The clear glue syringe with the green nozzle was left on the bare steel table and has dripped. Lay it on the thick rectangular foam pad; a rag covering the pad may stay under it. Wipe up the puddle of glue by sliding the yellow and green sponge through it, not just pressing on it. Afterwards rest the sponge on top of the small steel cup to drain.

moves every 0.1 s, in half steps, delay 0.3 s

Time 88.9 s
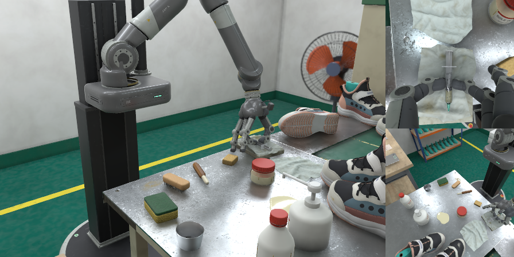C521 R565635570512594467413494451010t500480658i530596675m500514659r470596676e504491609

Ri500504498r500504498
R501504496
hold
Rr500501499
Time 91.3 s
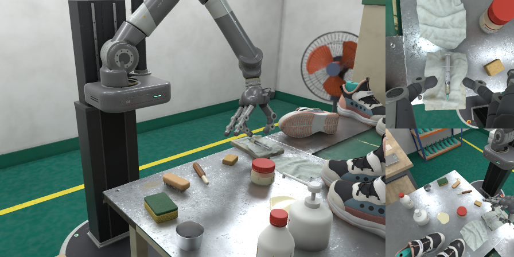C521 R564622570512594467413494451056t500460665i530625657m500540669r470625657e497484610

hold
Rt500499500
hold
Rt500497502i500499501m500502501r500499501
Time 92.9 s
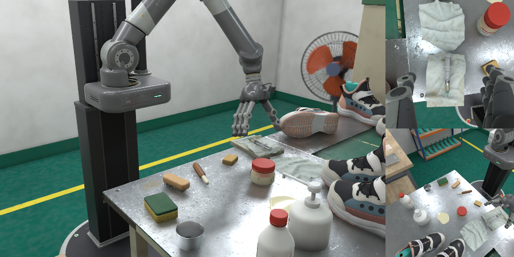C521 R564619570512594467413494451152t500408676i530591678m500590678r470591678e494482609

R452500438498502499500t500507500i500489500m500490500r500489500
R445500427t500507500i500488500m500489500r500489500
R440500423498502501500t500506500i500488500m500489500r500488500
R438500421496502501500t500507500i500488500m500489500r500488500
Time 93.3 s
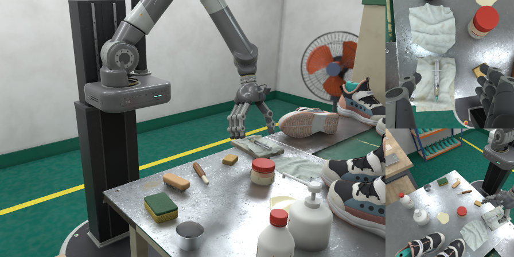C521 R558618561512593466413494452131t500421676i530575678m500576678r470575678e493480607

R440500421496502501500t500507500i500488500m500489500r500488500
R438500421t500508500i500495500m500489500r500490500
R438500421496502501500t500509500i500495500m500496500r500495500
R441500420t500510500i500496500m500495500r500496500
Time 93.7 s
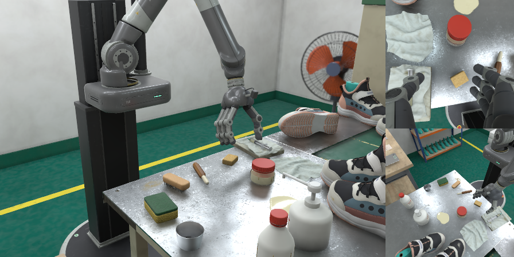C521 R544618544512592464412493453110t500429676i530561678m500563678r470561678e489476601

R442500422496502499500t500510500
R440500421t500501500i500499500m500498500
R440500421498502501500t500508500i500494500m500493500r500493500
R438502421496502501500t500503500i500499500m500499500r500499500
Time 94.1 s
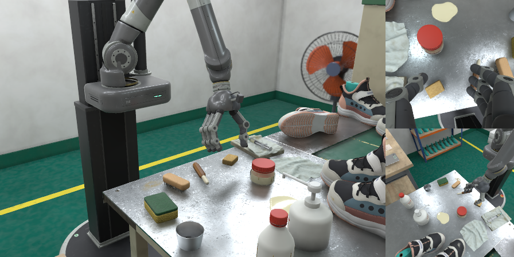C521 R530617527512591461412492454094t500438676i530554678m500555678r470554678e486473593

R440502421496502501500t500504499
R440500421496502501500t500503500i500499500m500499500r500501500
R441500420t500502500i500501500m500501500r500502500
R439502419496502499500t500501500
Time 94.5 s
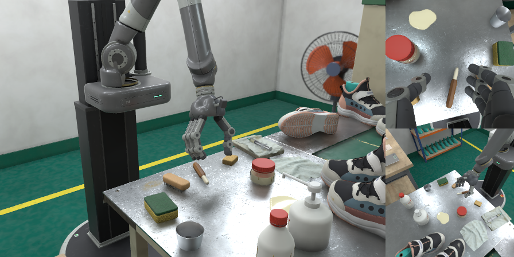C521 R516616510512591459411492455084t500443676i530551678m500551678r470550678e484471582

R439500419
R440500421498502501500
R440498421496502501500
R441500424e467496463
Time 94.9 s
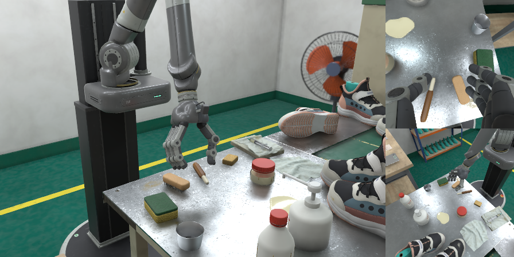C521 R502616492512589457410491456083t500445676i530552678m500552678r470552678e480470569

R444500429496502499500e465498464
R447498432e462498466
R459498448e464496474
R475500465498500501500e472496488
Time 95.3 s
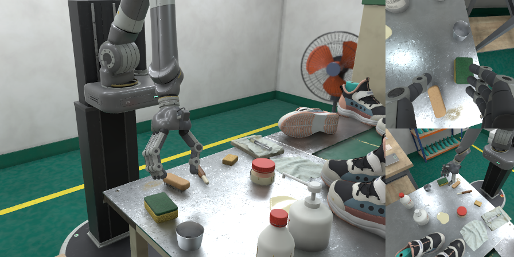C521 R489615476512588455410490457083t500445676i530552678m500552678r470552678e473470556

R489500482e480496496
R499498498
hold
hold
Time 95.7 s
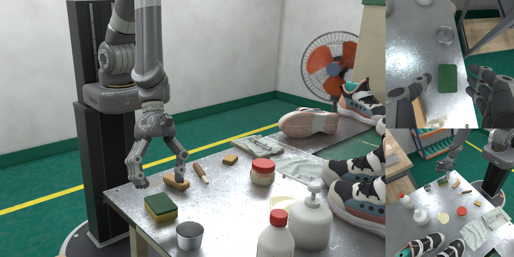C521 R480615464512588454410490458083t500445676i530552678m500552678r470552678e467471548

hold
hold
hold
R501510498
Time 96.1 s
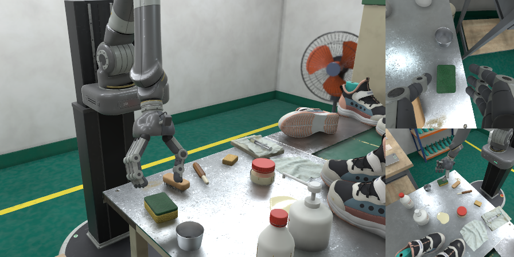C521 R479614465512588453410490458083t500445676i530552678m500552678r470552678e467470551

R501512498
hold
hold
hold
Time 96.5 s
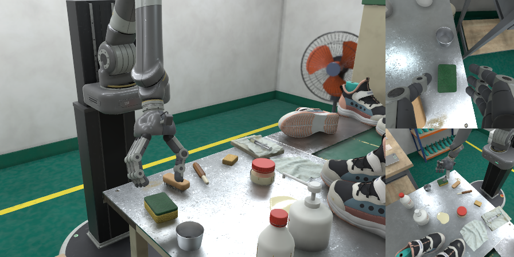C521 R480614465512588453410489458083t500445676i530552678m500552678r470552678e467471550

R503506503
R505516504
R503528503
R503542503
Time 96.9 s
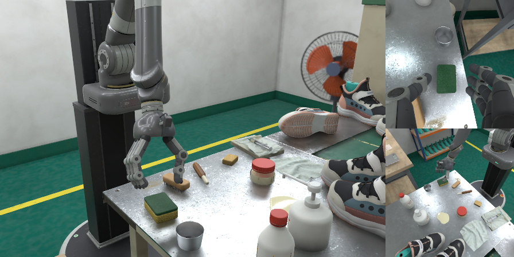C521 R479615465512588453410490458083t500445676i530552678m500552678r470552678e467471549

R503552505
R505556506
R503552503
R503540503e521532465
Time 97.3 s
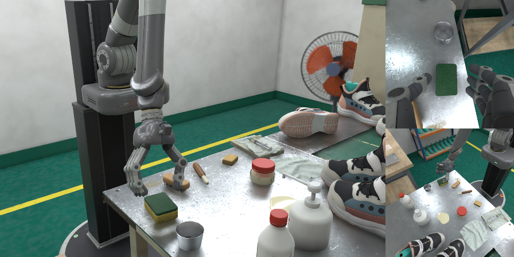C521 R479622464512588454410490458083t500445676i530552678m500552678r470552678e474474548

R501526502
R501514502
hold
hold
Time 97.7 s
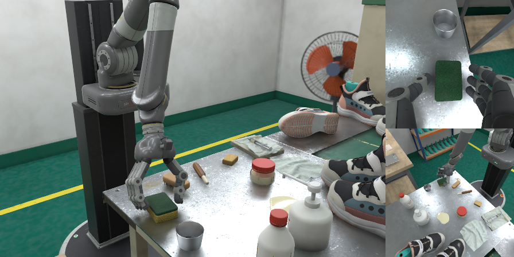C521 R479632465511588453410489458083t500445676i530552678m500552678r470552678e484482543

hold
hold
hold
R503500503
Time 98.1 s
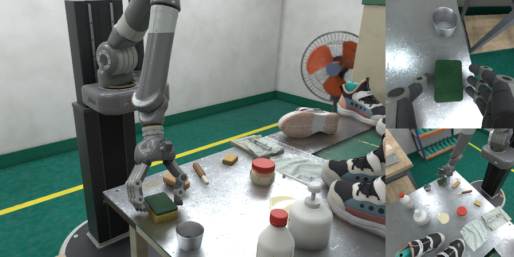C521 R479632465512588453410490458083t500445676i530552678m500552678r470552678e485484542

R503498503
hold
hold
Rt500501500i500498500m500498500r500498500
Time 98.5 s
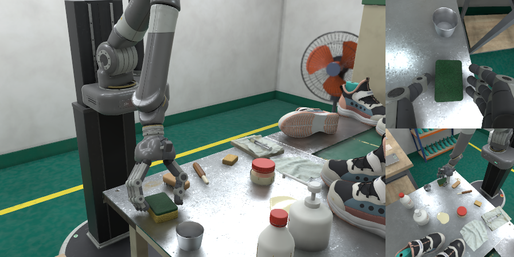C521 R480632465512588453410490458083t500445676i530552678m500552678r470552678e485483543

Rt500510500i500490500m500490500r500490500
Rt500512500i500488500m500488500r500488500
Rt500512500i500488500m500488500r500488500
Rt500502500i500499500m500499500r500499500
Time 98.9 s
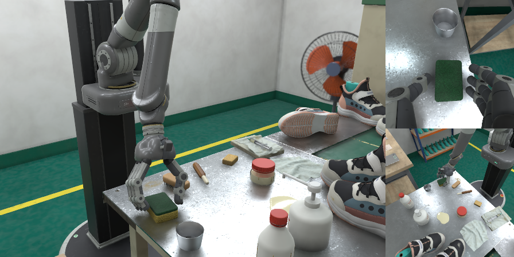C521 R480632465512588453410490458082t500446676i530551678m500551678r470552678e485483543

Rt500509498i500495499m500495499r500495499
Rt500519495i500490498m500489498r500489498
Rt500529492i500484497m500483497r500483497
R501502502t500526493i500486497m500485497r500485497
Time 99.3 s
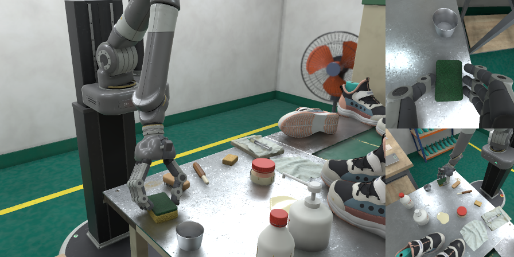C521 R480632465512588453410490458062t500455676i530541678m500541678r470542678e485483543

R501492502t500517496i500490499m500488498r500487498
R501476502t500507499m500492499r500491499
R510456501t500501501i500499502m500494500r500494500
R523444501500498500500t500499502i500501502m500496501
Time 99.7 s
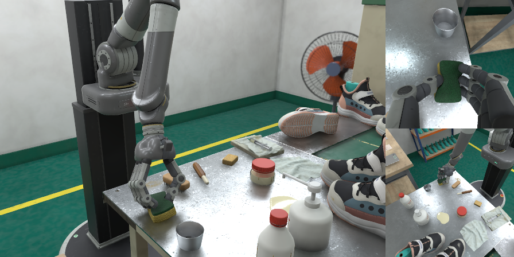C521 R479631465511588453410489458032t500475672i530526675m500531677r470532677e485483543

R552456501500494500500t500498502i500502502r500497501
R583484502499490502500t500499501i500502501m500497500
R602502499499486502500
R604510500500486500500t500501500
